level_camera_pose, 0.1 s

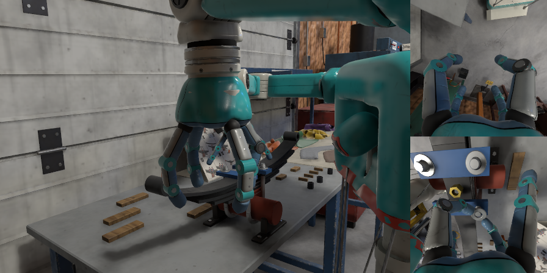R 93 217 841, 7 100 -1, -6 1 100, 22, tips 0 -18 111, 87 0 116, 0 17 111, -79 0 120. L 9 121 344, 1 100 1, 87 -1 49, 77, tips 0 45 123, 45 0 123, 0 -45 123, -45 0 123. Base. Camera 381, 0 17 98, 100 3 0
R523554460507600499494501600022t500500500i500500500m500500500r500500500 L502530336501600501587499549077t500500500i500500500m500500500r500500500 B500500500

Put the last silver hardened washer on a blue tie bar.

R523555460507600499494501600007t500502498m500496497
